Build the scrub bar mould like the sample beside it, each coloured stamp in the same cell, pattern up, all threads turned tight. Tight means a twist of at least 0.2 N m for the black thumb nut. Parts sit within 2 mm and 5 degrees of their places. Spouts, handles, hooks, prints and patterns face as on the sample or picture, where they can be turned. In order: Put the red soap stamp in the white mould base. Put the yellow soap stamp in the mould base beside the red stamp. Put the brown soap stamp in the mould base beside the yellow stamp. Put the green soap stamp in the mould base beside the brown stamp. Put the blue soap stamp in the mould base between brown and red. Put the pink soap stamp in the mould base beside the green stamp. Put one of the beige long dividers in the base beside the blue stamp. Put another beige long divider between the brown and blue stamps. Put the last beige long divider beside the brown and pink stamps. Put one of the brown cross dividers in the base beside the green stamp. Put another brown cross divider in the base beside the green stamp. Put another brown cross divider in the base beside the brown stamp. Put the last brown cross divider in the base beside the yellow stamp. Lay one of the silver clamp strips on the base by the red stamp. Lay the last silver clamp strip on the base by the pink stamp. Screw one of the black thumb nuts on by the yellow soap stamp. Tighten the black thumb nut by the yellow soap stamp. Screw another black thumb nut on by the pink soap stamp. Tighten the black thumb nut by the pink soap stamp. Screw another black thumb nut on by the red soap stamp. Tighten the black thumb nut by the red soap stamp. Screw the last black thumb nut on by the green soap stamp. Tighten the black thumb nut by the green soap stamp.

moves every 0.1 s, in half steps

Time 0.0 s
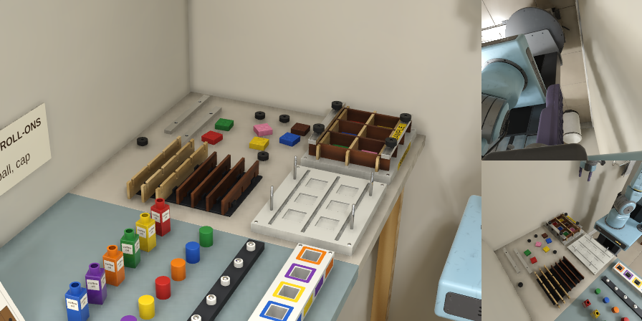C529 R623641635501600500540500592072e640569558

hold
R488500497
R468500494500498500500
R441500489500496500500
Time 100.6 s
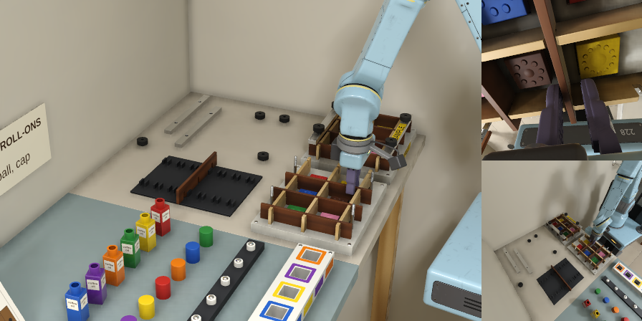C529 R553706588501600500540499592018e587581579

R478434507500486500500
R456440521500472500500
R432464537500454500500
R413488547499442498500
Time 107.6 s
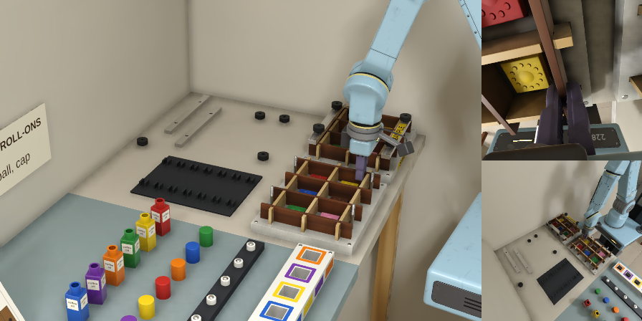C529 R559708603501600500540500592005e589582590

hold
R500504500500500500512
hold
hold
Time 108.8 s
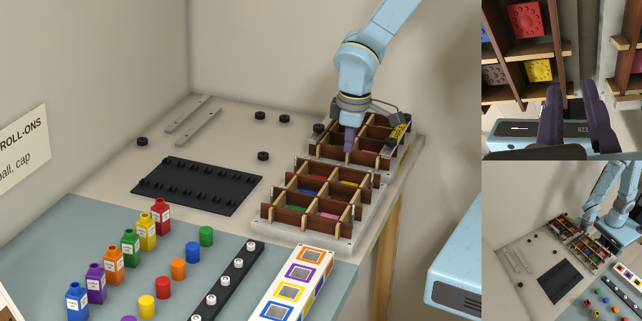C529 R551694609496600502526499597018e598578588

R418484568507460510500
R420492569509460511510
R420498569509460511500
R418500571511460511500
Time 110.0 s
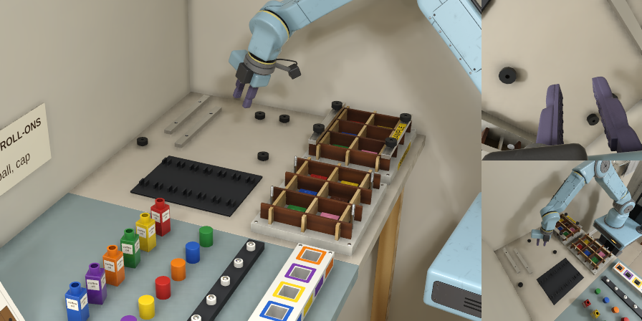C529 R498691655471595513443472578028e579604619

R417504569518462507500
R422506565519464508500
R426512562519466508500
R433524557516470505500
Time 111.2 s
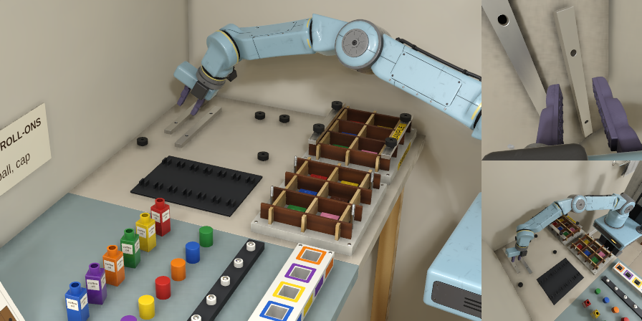C529 R469709680457588518419453535028e560648631

hold
R494514502
R489530506502500499500
R491538505
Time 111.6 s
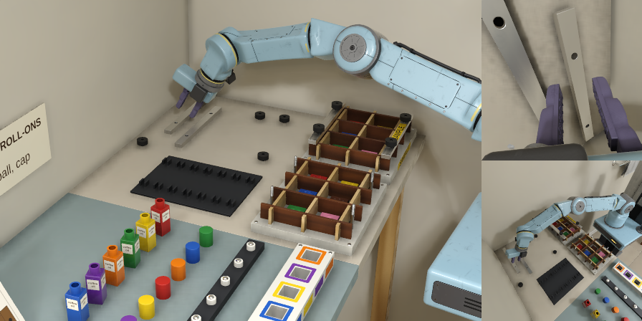C529 R468712681457589519419453535028e559651630

R498532501500500497500
R520520493495500491500
R539510482491500479500
R551502478489500473500
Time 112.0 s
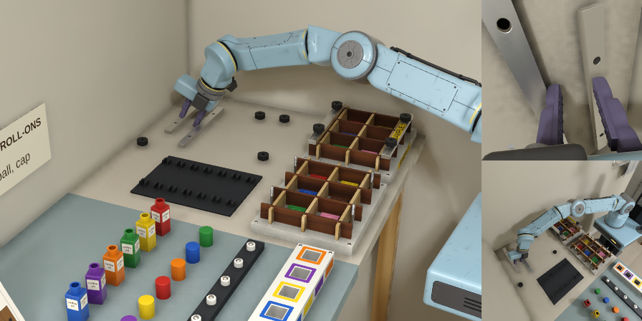C529 R471716679465592516415461536028e558652630

R555504476488500471500
R559504475488500471500
R554498479489500473500
R534476489490500480500
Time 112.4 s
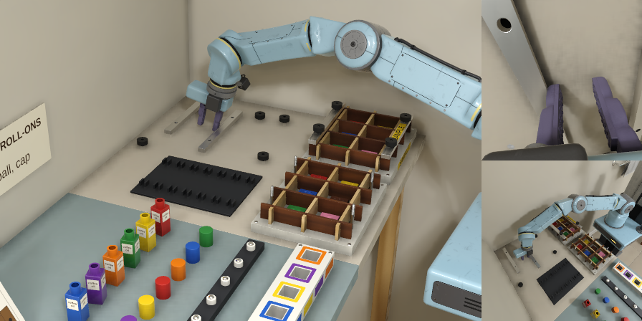C529 R483717674484598508409482539028e560647630

R522454503493500488500
R543462520495500486500
R568484533494500482500
R567498532492500483500
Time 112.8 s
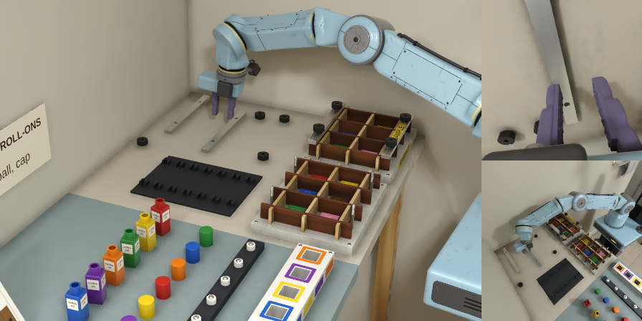C529 R493710678495600503408495539028e562644631

R547498522494500489500
R523498510498500494500
hold
hold
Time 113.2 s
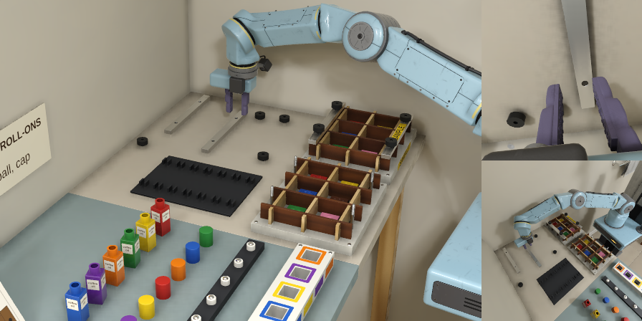C529 R499709680501600501408500540028e564643633

hold
R492510493
R483518488
R477526487
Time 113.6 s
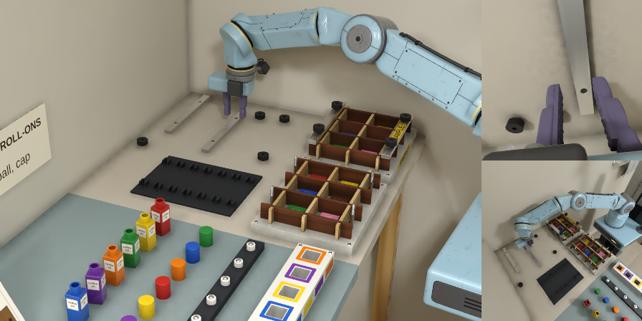C529 R497711679501600501408500540028e562645632

R480528487
R487526493
R492520499
hold
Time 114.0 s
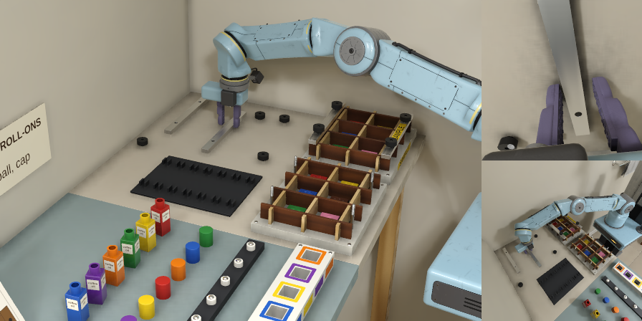C529 R494717678501600501408500540028e560651631

R500504500
hold
R500500500500500500472
hold
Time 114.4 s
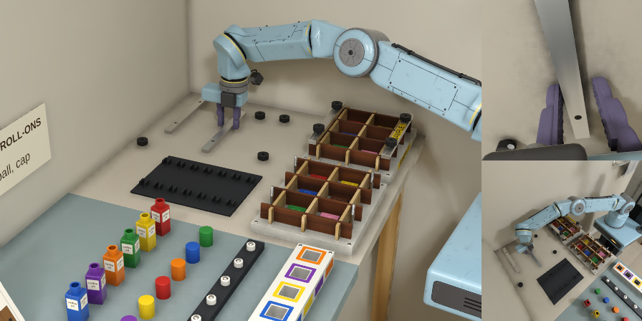C529 R494717678501600501408500540028e560651631

hold
hold
hold
hold
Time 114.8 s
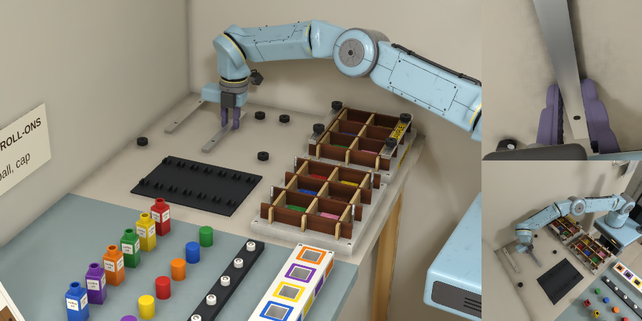C529 R494717678501600501408500540017e560651631

R500490500
R500472500
R501446492
R507424480
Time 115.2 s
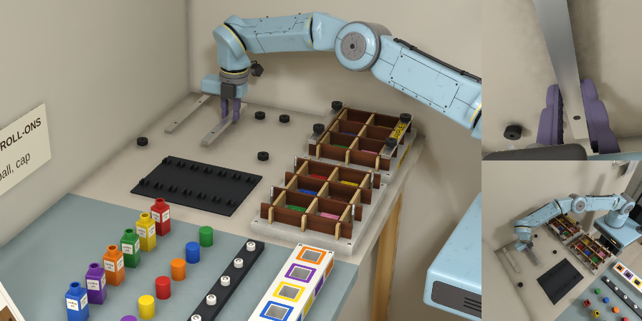C529 R494709676501600501408500540017e560647630

R515424463
R523444447e535402490
R526460435e540406487
R530472424
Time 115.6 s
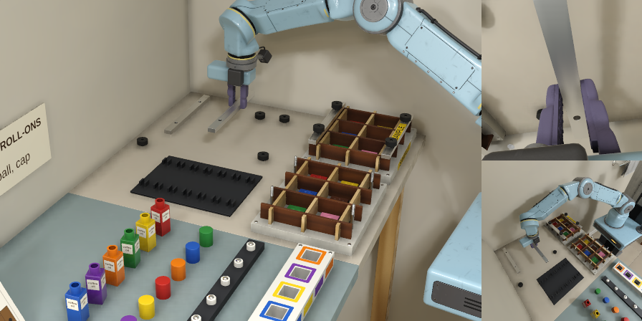C529 R499698665501600501408500540017e567627628

R534482413
R539488407
R540494404
R538500402
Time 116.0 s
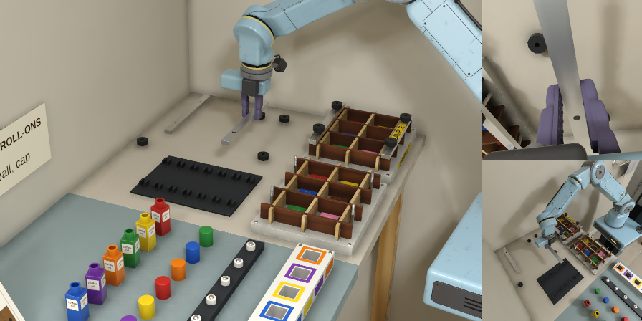C529 R507696644500600501408500540017e575609620

R540502401499500498500
R541500403
R541498403
R538500405
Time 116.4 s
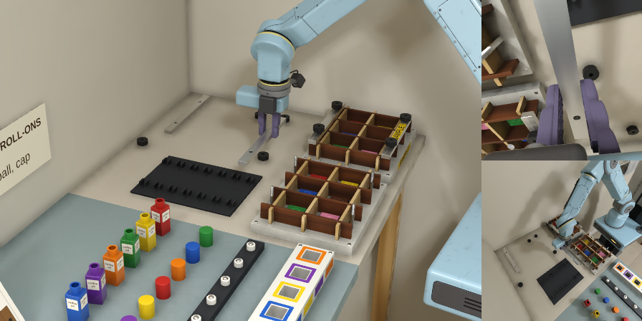C529 R516696623501600501408500540017e580598611

R536500409
R535502418
R535502420
R527502434
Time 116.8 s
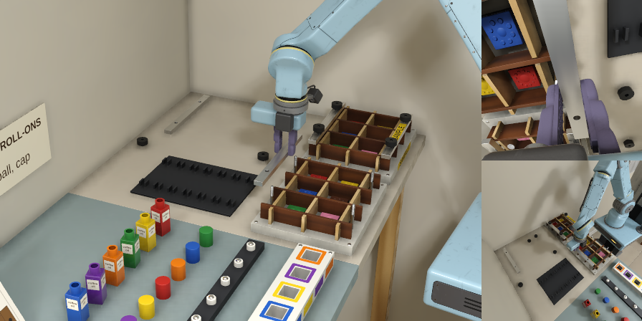C529 R523696605501600501408500540017e583590602

R517502454
R509502475
R503500490
hold
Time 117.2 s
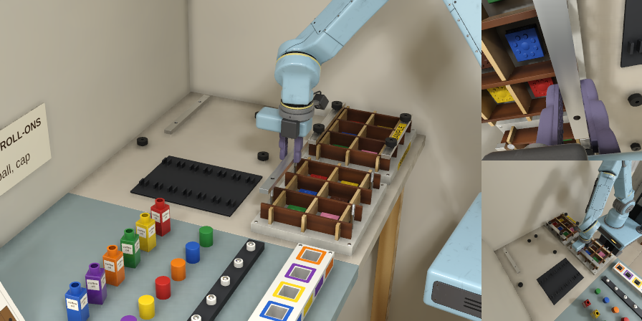C529 R525697600501600501408500540017e584589598

R500500500
hold
R500506500
R498514501
R498516501
R498514501
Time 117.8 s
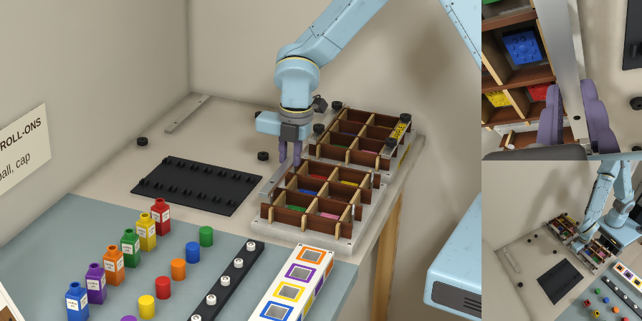C529 R525699600501600501408501540017e582590599

R500514500
R500518500
R500520500
R500518500
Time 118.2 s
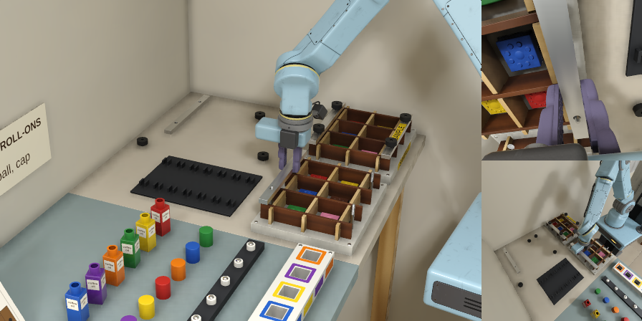C529 R525703600501600501408501540017e580592600

R500512500
hold
hold
R500504500500500500511
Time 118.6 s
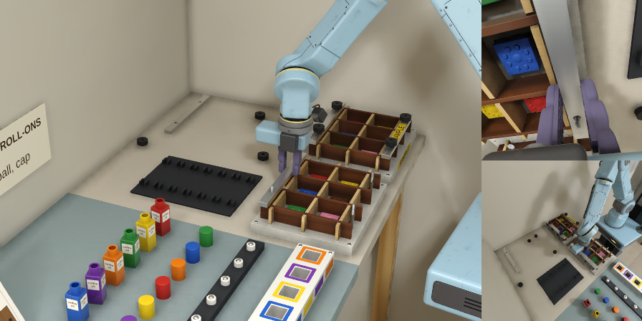C529 R525704600501600501408500539017e579592600

hold
hold
hold
R500494500
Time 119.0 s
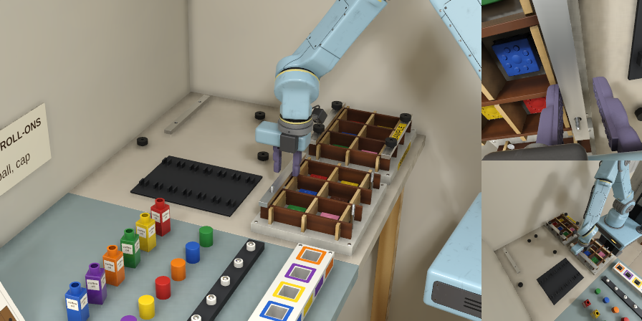C529 R525704600501600501408500539028e579592600

R504478499
R499462506501506502500
R476460528503528508500
R452466549505548514500
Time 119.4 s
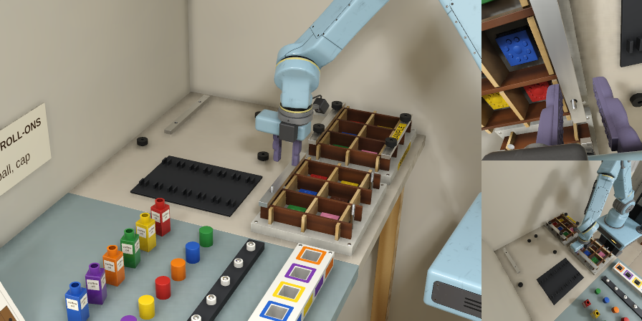C529 R523698603498600502412498547028e582590599

R441478561506558518500
R439488565506560518500
R437494566503560520500
R437498566501560522500
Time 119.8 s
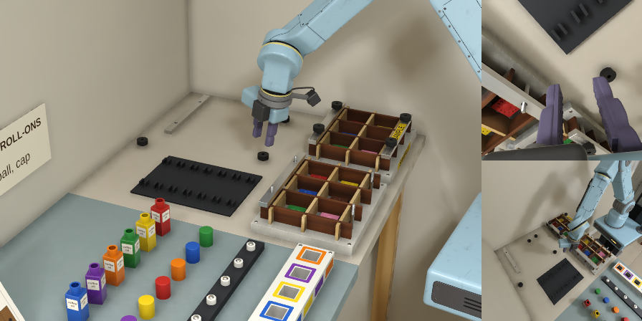C529 R510695616487599509442485580028e578592598

R437498566501562524500
R438500563498560524500
R439498565497558525500
R438498568495560526500
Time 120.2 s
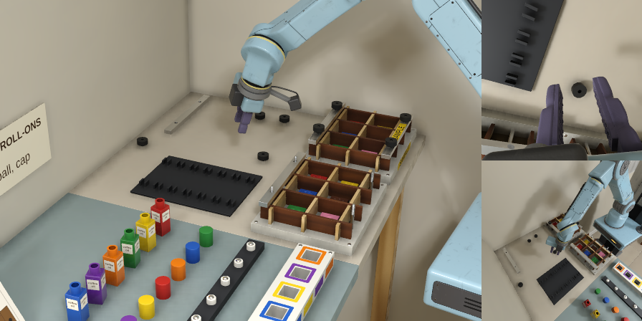C529 R497694631476596517487480597028e572598599

R437498566494560528500
R439498565492558529500
R440500563490556530500
R437498566487556533500
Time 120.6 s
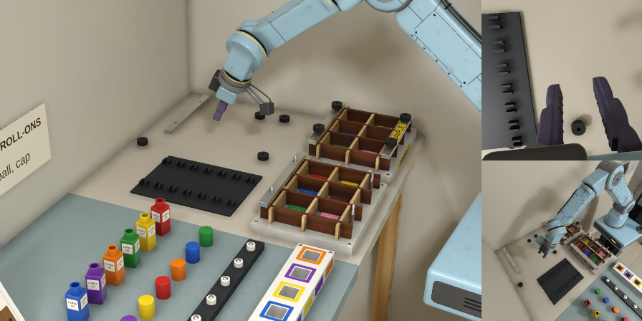C529 R483694645465590525533488593028e564606601

R439498565484554532500
R440498566484554532500
R439502565483552533500
R437504566482550536500
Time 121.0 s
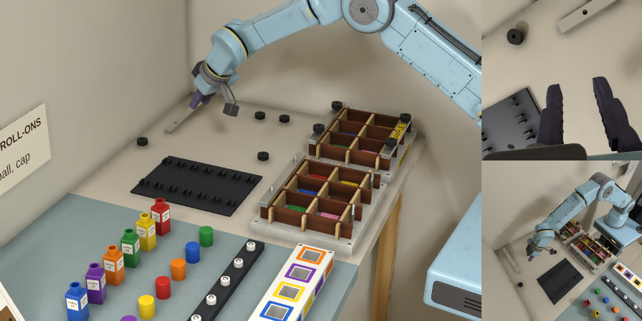C529 R470694659455584531568510573028e557617605

R438508568481550537500
R442514562480548536500
R445524557478542534500
R457532548482534529500
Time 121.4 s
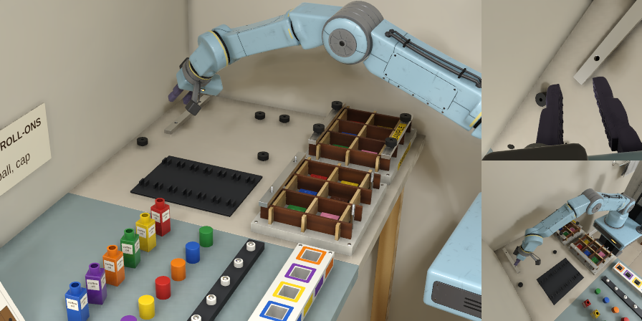C529 R457697673445575537582540542028e550635610

R476534531489520519500
R488530514495510509500
R496516505
hold
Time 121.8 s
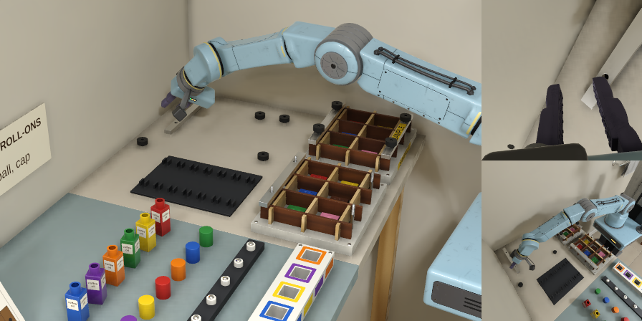C529 R454703677442572538582549531028e548645613

hold
R500500500
R498504501
R495514504
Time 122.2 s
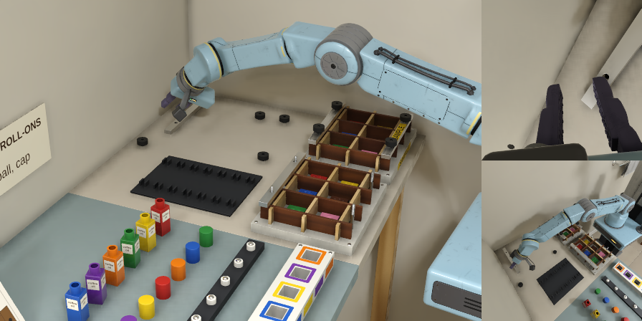C529 R454703677442572538582549531028e548645613

R492524506502500499500
R492530509
R492528506
R498522504
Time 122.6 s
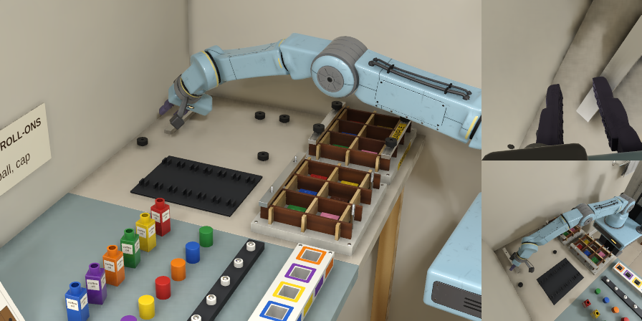C529 R452709679443572539582548531028e547652614

R503516498499498498500
R517510487495490491500
R530508477491480482500
R538508468489474479500
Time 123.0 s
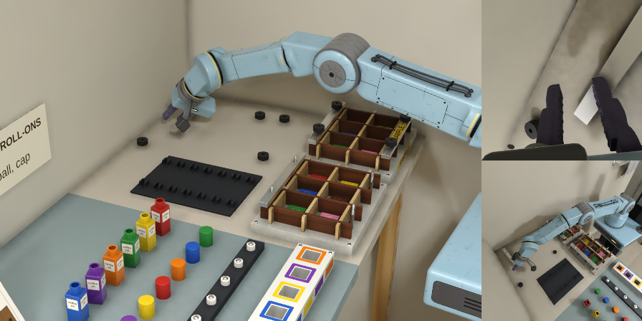C529 R455711676445577532583544536028e548649616

R543508464490472480500
R547506459491470482500
R551506458493468480500
R553506457495468484500
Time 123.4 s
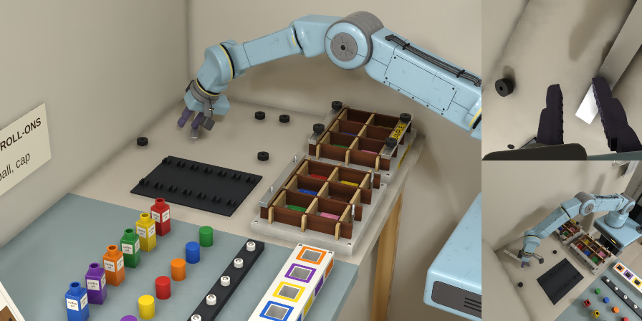C529 R465712668452586516579535551027e554638618

R556506455495468486500
R557504456497470490500
R558504458498472494500
R558504458500474497500
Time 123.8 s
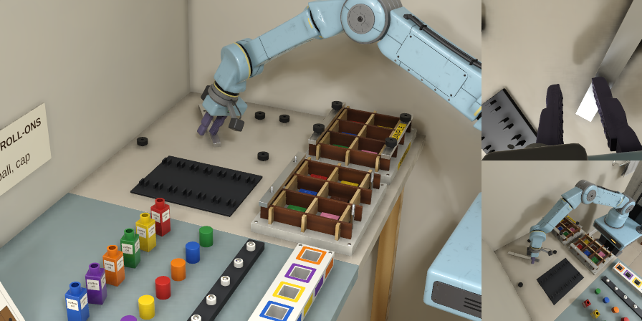C529 R478712658456590503567530568027e562626621

R556504462499476498500
R544504469499482498500
R531500478499490498500
R514486489
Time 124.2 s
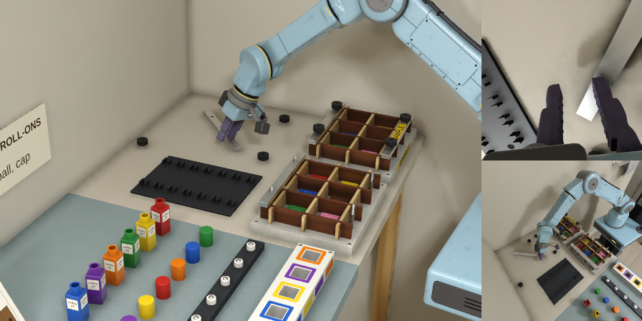C529 R488712651458591498558529576028e569618623

R502478503496506495500
R498482514492522483500
R496496518488534471500
R496502521490538467500
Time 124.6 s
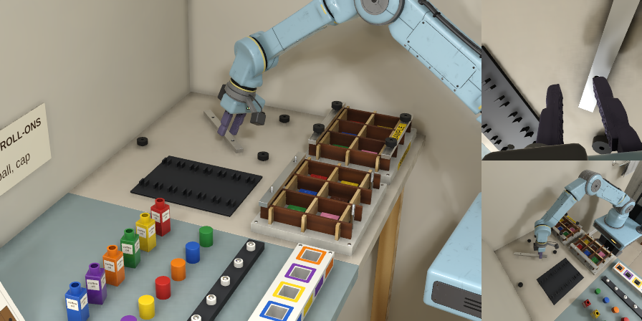C529 R488709653468595498571526566028e565619618

R498502524493540468500
R497502522496540468500
R497504522496540468500
R499504518499536473500
